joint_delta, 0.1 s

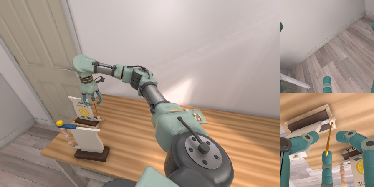R joints 93 45 -80 79 126 -123 -73, 589 -340 981, 10 -6 -99, -85 52 -12, 33, tips 0 -24 147, 21 12 147, -22 12 146. L joints 4 70 62 133 -138 107 -95, 379 488 1233, 97 4 -25, 6 -100 4, 142, tips 0 82 147, 71 -41 147, -71 -41 147. Torso joints 316. Base. Head -56 33. Camera 75 -73 1372, 47 -70 -54, -83 -56 0

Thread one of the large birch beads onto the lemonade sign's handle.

R558507479496562452530501t500499500i500501500m500500500 L500500501500500500500500 B500500500
